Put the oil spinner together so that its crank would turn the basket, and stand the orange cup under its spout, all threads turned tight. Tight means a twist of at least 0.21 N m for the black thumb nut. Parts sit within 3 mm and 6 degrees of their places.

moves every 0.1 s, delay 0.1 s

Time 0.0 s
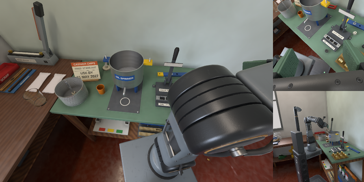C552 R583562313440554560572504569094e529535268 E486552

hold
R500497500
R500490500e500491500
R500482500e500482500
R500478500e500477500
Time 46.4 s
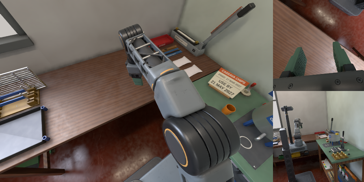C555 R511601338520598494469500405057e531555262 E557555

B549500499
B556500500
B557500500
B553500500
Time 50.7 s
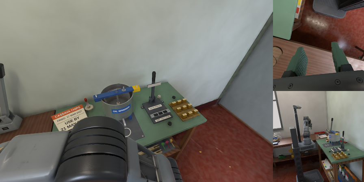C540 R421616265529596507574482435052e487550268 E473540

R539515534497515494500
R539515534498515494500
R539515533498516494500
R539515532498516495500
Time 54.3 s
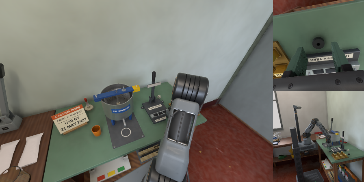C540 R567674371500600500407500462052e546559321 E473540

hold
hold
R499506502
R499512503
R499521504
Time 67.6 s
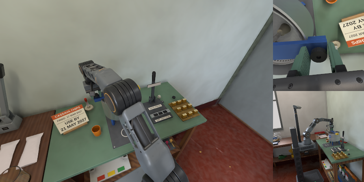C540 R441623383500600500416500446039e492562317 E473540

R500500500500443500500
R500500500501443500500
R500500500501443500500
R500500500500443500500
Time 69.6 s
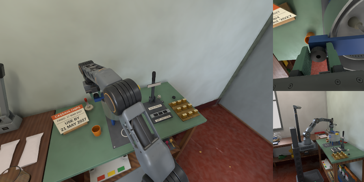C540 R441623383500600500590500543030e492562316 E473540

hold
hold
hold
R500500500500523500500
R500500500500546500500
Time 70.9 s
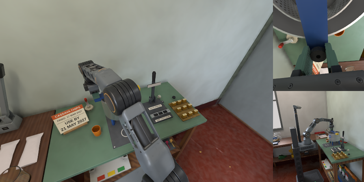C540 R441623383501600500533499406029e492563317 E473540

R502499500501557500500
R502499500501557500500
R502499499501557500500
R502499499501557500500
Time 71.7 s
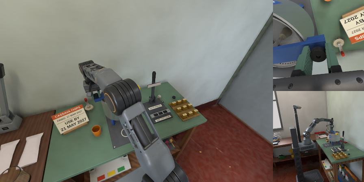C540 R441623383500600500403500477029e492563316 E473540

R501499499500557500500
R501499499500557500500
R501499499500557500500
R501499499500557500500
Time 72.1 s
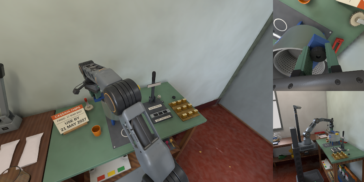C540 R441623383500600500424500565029e492563316 E473540

R500499499500557500500
R500499499500557500500
R500499499500557500500
R500499499500557500500
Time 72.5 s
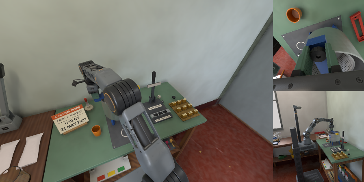C540 R441623383500600500498500600029e492562316 E473540

R500499500500557500500
R500499500500553500500
R500499500500534500500
hold
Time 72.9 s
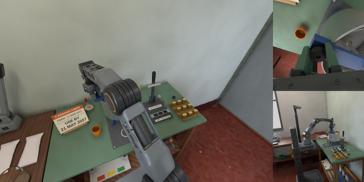C540 R441623383501600500561500580029e492562317 E473540

R500499500500502500500
hold
R500499500500500500510
hold
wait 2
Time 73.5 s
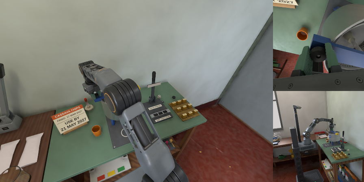C540 R441623383501600500564500577029e492562316 E473540

hold
hold
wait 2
R500500500500477500500
R500500500500453500500
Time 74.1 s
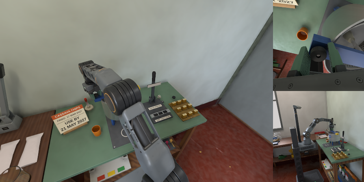C540 R441623383501600500564500577039e492562317 E473540

R500500500500444500500
R500500500500443500500
R500499500500443500500
R500499500500443500500
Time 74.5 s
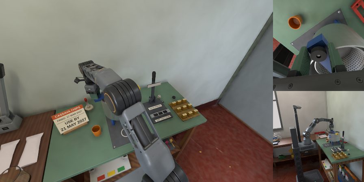C540 R441623383501600500495500600039e492562317 E473540

R500500500500443500500
R500500500500443500500
R501500500500443500500
R501500500500443500500
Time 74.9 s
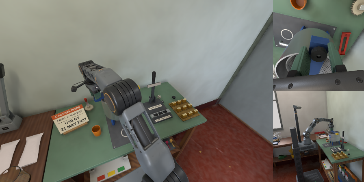C540 R441623383500600500423500563039e492562316 E473540

R500500500500443500500
R500500500500443499500
R500500500500443499500
R500500500500443500500
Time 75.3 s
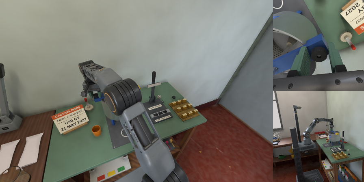C540 R442623383501600500401501485039e492562316 E473540

R500500500500443500500
R500500500500444500500
R500500500500444500500
R500500500500443500500
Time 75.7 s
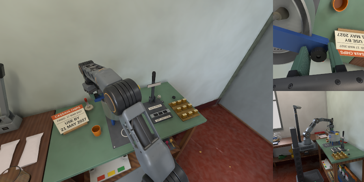C540 R441623383500600500445500417039e492562316 E473540

R500500500500443500500
R500500500500443499500
R500500500500443499500
R500500500500443500500
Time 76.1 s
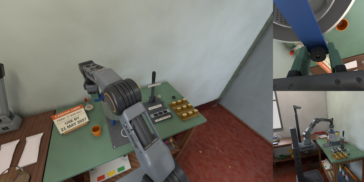C540 R441623383501600500525500403039e492562316 E473540

R500500500500443500500
R501500500500443500500
R500500500500443500500
R500499500500443500500
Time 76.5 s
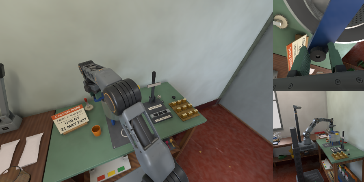C540 R441623383501600500589499454039e492562316 E473540

R500499500500443500500
R500500500500447500500
R500500500500466500500
hold
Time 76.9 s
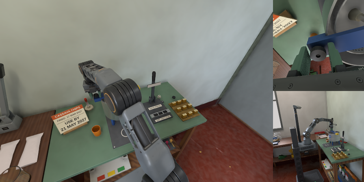C540 R441623383500600500594500533039e492562316 E473540

hold
R500500500500500500461
hold
hold
hold
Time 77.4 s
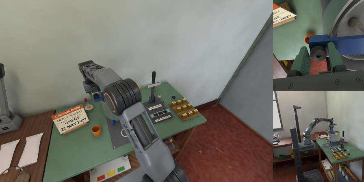C540 R441623383500600500590500544039e492562316 E473540

hold
hold
hold
hold
R500500500500524500500
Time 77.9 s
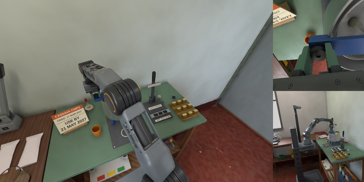C540 R441623383500600500590500544029e492562316 E473540

R500500500500547500500
R500500500500556500500
R501500501500556500500
R501500501500557500500
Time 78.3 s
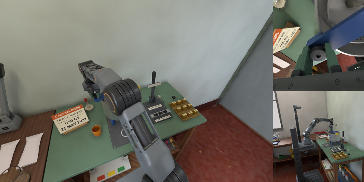C540 R441623383501600500598499481029e492562316 E473540

R501500500500557500500
R501500500500557500500
R501500500500557500500
R501500500500557500500
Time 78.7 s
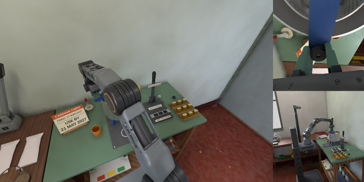C540 R441623383501600500552499414029e492563316 E473540

R502500500500557500500
R502500500500557500500
R502500500500557500500
R502500499501557500500
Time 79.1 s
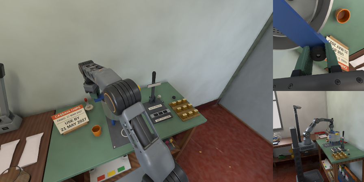C540 R441623383501600499471500404029e492563317 E473540

R502500499501557500500
R502500499500557500500
R502500499500557500500
R501500499500557500500
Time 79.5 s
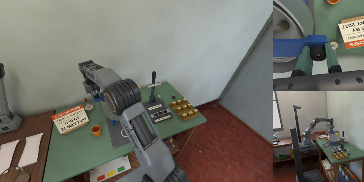C540 R441623383500600500410500457029e492562316 E473540

R501499499500557500500
R501499499500557500500
R501499499500557500500
R501499499500557500500
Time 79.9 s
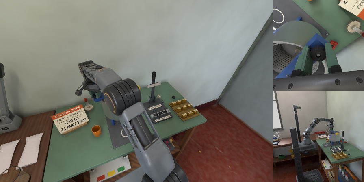C540 R441623383501600500408501539029e492563317 E473540

R501499499500557500500
R500499499500557500500
R500499499500557500500
R500499499500557500500
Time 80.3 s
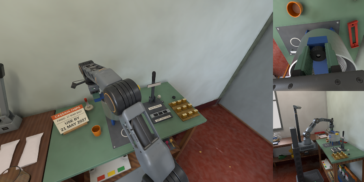C540 R441623383501600500467501594029e492563317 E473540

R500499499500557500500
R500499500500557500500
R500499500500553500500
R500499500501534500500
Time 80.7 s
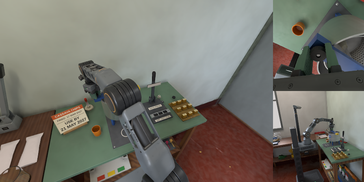C540 R442623383501600499547500588029e492563317 E473540

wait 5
R500498500
R500498500500501500500
hold
hold
R500498500500501500510
hold
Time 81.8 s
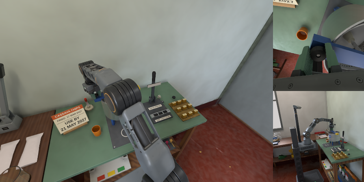C540 R442623383501600500563500577029e492562316 E473540

hold
hold
hold
hold
hold
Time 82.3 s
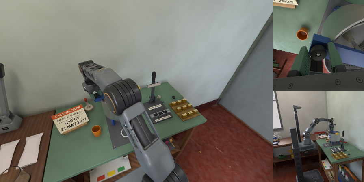C540 R441622383501600500564500577039e492562316 E473540

hold
hold
hold
R500501500
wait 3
R500500500500481500500
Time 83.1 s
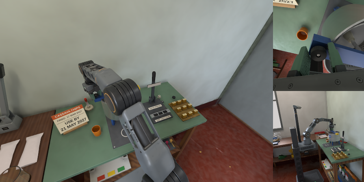C540 R441623383501600500564500577039e492562317 E473540

R500500500500462500500
R500500500500454500500
R500500500500454500500
R500500500500454500500
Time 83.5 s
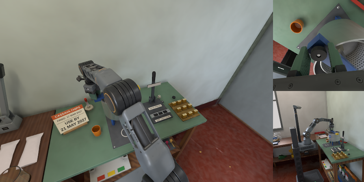C540 R441623383501600500517500599039e492562317 E473540

R500500500500453500500
R500500500500453500500
R501500500500454500500
R501500500500454500500
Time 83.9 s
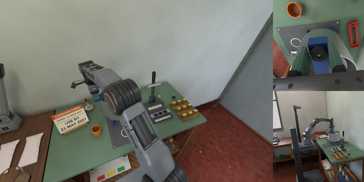C540 R441623383501600500451500587039e492562316 E473540

R500499500500457500500
R500500500500472500500
R500500500
hold
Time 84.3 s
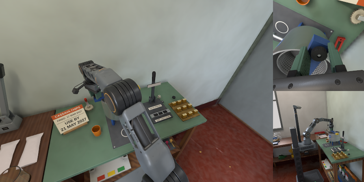C540 R442623383500600500415500552039e493562316 E473540

R500500500500500500461
R500500500
hold
hold
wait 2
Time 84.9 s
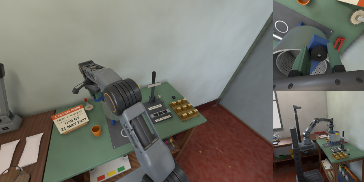C540 R442623383500600500415500552032e492562316 E473540

hold
hold
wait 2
R501500500500523500500
R501500500500546500500
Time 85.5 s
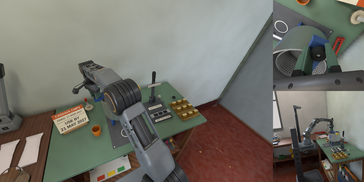C540 R441623383500600500416500555028e493562316 E473540

R501500500500557500500
R501500500500558500500
R501500499500558500500
R501500499500553500500
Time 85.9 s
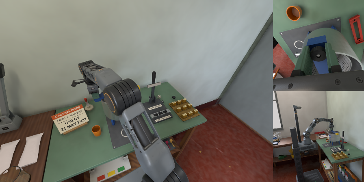C540 R441623383501600500480500598030e492562316 E473540

R501500499500535500500
R500500499500515500500
R500500500
hold
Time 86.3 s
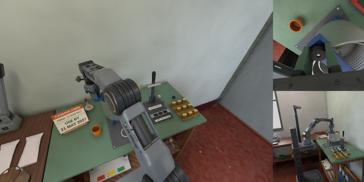C540 R441623383501600500520500598029e492562316 E473540

R500500500500504500500
R500500500500524500500
R500500500500541501500
R500500500500533500500
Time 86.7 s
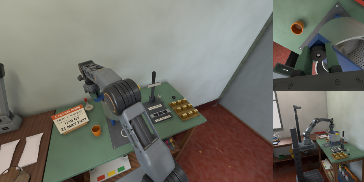C540 R441623383500600500547500588030e492562316 E473540

R500500500500515500500
R500500500
hold
R500500500500501500518
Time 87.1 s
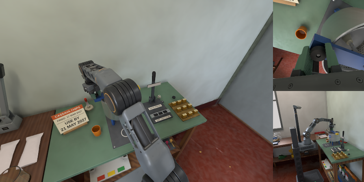C540 R441623383501600500558500582029e492562317 E473540

hold
hold
hold
hold
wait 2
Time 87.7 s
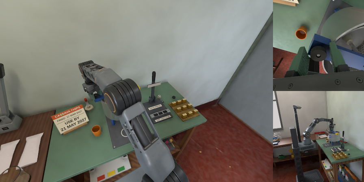C540 R441623383501600500558500581047e492562317 E473540

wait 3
R500495500
R500490500
R501487499
R502487498
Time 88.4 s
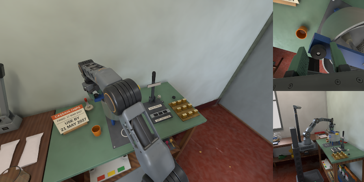C540 R441620383501600500559500581047e493562316 E473540

R506484492
R512482485
R517484479
R519488477
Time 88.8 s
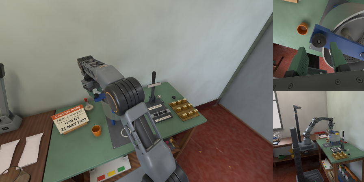C540 R444614379500600500558500581047e495558313 E473540

R515492481
R510495487
R505499494
R502500498
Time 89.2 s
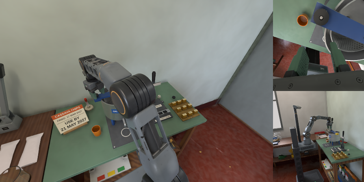C540 R450611372500600500558500581047e501551305 E473540

hold
hold
B501500500
B508500500
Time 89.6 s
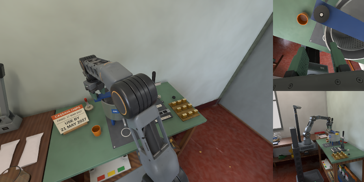C540 R451611371501600500558500581047e502550305 E473540

B521500500
B535500500
B547500500
B556500500
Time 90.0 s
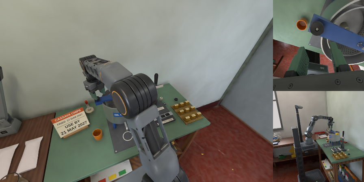C540 R451611371500600500558500581047e503550302 E473540

B561500500
B561500500
B556500500
B549500500
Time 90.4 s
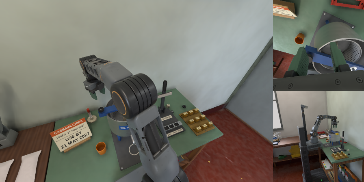C540 R451611371501600500558500581047e503550302 E473540

B538500500
B524500500
hold
hold
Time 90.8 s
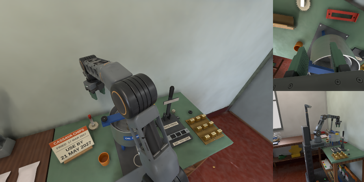C540 R451611371501600499559500581047e502550304 E473540

hold
hold
R501501501500500500505
R507501502499498500500
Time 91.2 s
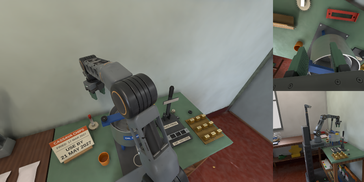C540 R451611371501600500558500581047e502550304 E473540

R514503505498496500500
R525507511496493501500
R535510514494489501500
R543511517493487502500
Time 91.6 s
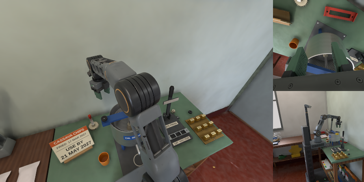C540 R459613374500600496552504585052e504550306 E473540

R547513518493486502500
R548513518494486503500
R548513517495486503500
R549513517495485503500
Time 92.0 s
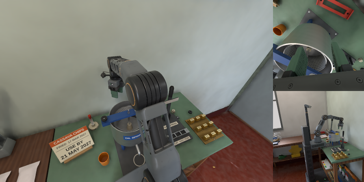C540 R478618381497599486533515593052e510551311 E473540

R549514517495485504500
R549514517496486505500
R549514516496486505500
R549514516497486505500
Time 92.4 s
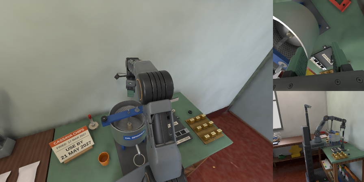C540 R499624388494597478511523597052e517554318 E473540

R549515516498486505500
R549515515498485506500
R549515515498485506500
R549515515499486506500
